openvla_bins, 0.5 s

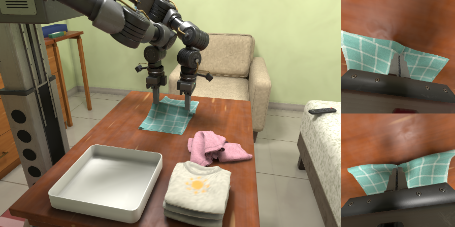R -62 -56 1154, 0 90 43, 26 -42 87, 2. L 72 -29 1126, 0 90 44, -26 42 -87, 2. Camera 510, 0 -90 -44

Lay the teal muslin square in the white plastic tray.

128 128 128 128 128 128 0 125 141 134 127 130 128 1
